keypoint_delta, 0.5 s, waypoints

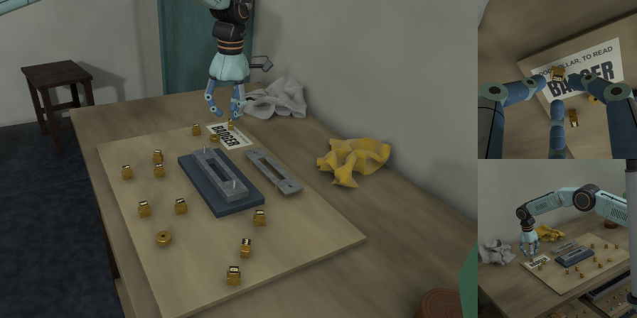R -6 387 833, 1 100 1, -40 1 -92, 31, tips 0 -24 147, 20 12 147, -20 11 147. Base. Camera 449, 3 53 84, 100 -5 0

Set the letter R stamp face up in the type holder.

R501503501505500501493500497t500500500i500501500m499501500 B500500500
